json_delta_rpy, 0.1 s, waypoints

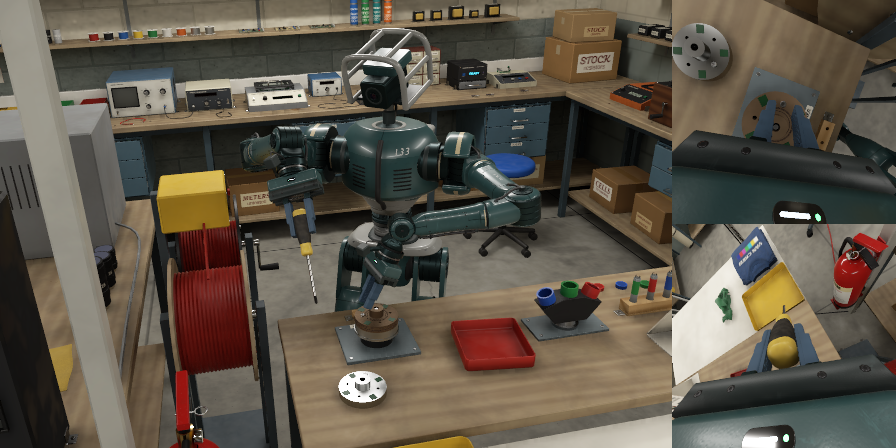R 673 -25 401, 57 35 -74, 24 -93 -27, 29. L 483 56 127, 28 -35 -89, -79 -61 -1, 24. Base. Camera 1789 441 962, -86 -30 -42, -32 95 -3

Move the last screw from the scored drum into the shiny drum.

{"right": {"position": {"x": -0.8, "y": 0.2, "z": 0.1}, "rotation": {"roll": -0.4, "pitch": -0.1, "yaw": 0.0}, "grip": 0.00}, "left": {"position": {"x": 7.5, "y": -10.0, "z": -25.2}, "rotation": {"roll": -0.1, "pitch": -0.1, "yaw": 0.1}}, "base": {"forward": -0.2, "left": 0.7, "turn_left": 0.0}}
